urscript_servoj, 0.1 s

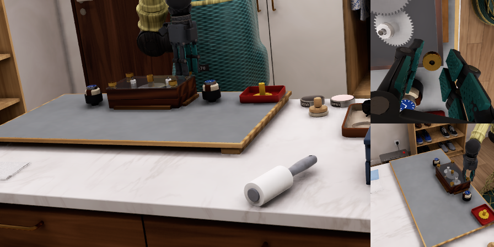R joints 160 -11 25 102 1 -55 147, 652 73 124, 1 0 -100, -86 50 -1, 35. Torso joints 449. Camera 2530 615 540, -91 -28 -29, -25 96 -13
servoj([2.7846, -0.1852, 0.4296, 1.7829, 0.0089, -0.9519, 2.5597])
rq_move(174)
set_torso([0.449])

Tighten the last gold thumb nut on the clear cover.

servoj([2.7321, -0.0857, 0.5208, 1.7824, -0.1615, -0.9603, 2.2107])
